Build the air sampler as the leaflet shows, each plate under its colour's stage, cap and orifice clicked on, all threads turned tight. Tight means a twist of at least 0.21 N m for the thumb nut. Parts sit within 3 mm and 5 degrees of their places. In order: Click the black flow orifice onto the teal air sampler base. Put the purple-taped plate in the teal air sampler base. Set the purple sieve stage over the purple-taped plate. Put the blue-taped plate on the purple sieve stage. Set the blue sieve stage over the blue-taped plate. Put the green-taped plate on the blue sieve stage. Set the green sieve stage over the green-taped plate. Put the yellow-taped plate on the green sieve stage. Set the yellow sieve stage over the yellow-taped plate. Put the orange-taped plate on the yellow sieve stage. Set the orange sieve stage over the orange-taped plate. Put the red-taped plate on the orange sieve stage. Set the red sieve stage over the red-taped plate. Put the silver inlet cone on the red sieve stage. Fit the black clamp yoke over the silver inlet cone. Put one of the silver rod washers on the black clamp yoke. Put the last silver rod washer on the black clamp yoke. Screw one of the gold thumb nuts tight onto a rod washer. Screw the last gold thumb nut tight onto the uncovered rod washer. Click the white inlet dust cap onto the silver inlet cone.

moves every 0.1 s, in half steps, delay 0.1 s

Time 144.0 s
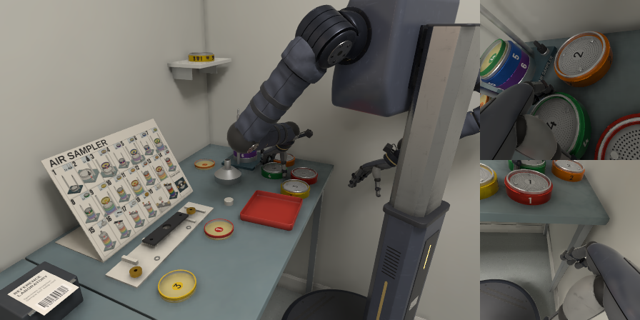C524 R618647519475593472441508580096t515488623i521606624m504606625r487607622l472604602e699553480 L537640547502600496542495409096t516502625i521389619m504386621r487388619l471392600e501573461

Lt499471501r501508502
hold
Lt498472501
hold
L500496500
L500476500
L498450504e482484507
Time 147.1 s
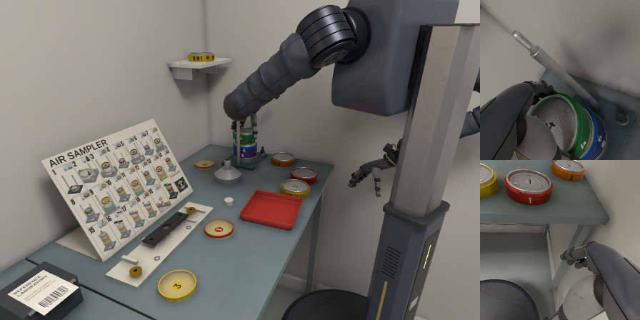C524 R618647519475593472441508580096t515488623i521606624m504606625r487607622l472604602e699553480 L507613581503600496557495418096t515502625i521390620m504387621r487389619l471392600e498557484

hold
L500498500
L500500500
L503508503
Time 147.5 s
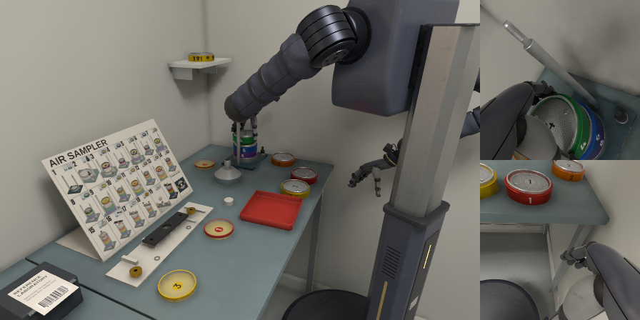C524 R618647519475593472441508580096t515488623i521606624m504606625r487607622l472604602e699553480 L507614581503600496557495418096t514503625i521391620m504387621r487389619l471392600e498557484

L505518503501500502500
L505520503
L503516503
L500512500t499471501i498508502m501512502
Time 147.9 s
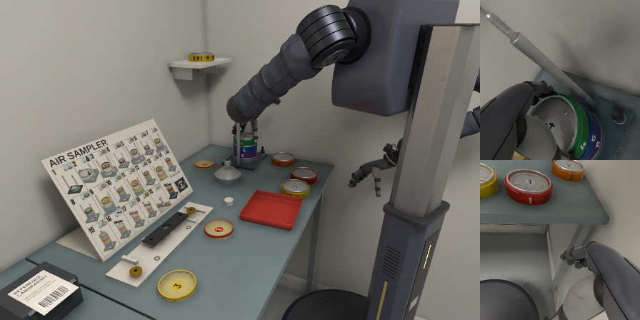C524 R618647519475593472441508580096t515488623i521606624m504606625r487607622l472604602e699553480 L508618582502600497557496418096t514503625i521391620m504387621r487389619l471392600e501559485

L499512498t499478502i499506502m501509502r502507502
L500508500t500493501i500502501m500503501r501502501
Lt500501500i500499500m500499500r500499500l500499499
Lt500502500i500498498m500498498r500498499l500498498
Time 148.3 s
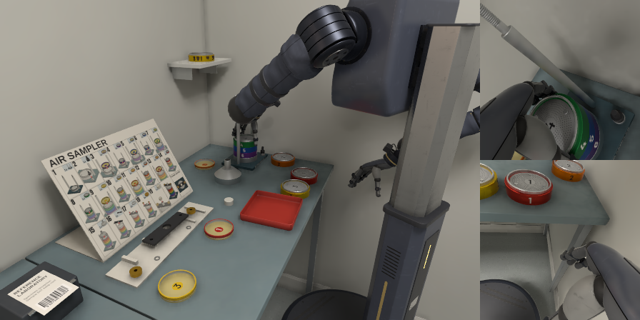C524 R618647519475593472441508580096t515488623i521606624m504606625r487607622l472604602e699553480 L508619582502600497557496418096t514505625i521389620m504386621r487388619l471392600e501559485

Lt500502500i500497498m500497498r500497498l500496497
Lt500502500i500496497m500496497r500496497l500495497
Lt500513494i500486491m500489491r500489492l500491492
Lt503527485i500486491m500488491r500491493l500492492
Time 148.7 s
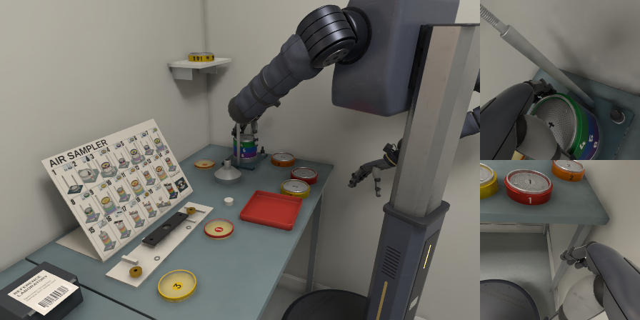C524 R618647519475593472441508580096t515488623i521606624m504606625r487607622l472604602e699553480 L508619582502600497557496418096t514510623i521383615m504380617r487382615l471386595e501559485

L498500501t499522488i500489493m500493495r500493494l500495495
Lt497511493m500500501l499496496
L500494500t499501498i500500501m500503502l499496496
L500474500i500503503l499497497
